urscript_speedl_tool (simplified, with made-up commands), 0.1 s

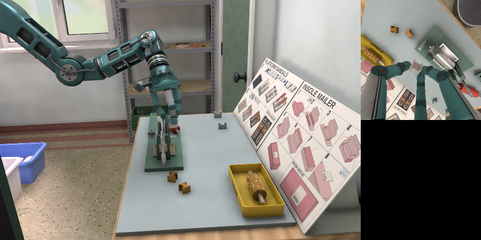R -41 347 896, 17 98 -14, -21 17 96, 15, tips 0 -34 152, 6 3 154, -6 3 154. Base. Camera 1413, -1 37 93, 100 4 0

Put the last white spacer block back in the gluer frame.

speedl(in_tool([0.003, 0.218, -0.071, 0.05, 0.04, 0.32]), a=5)
rq_move(232)
set_thumb([0.000, 0.000, 0.000])
set_index([0.000, 0.000, 0.000])
set_middle([0.000, 0.000, 0.000])
set_base([0.000, 0.000, 0.00])
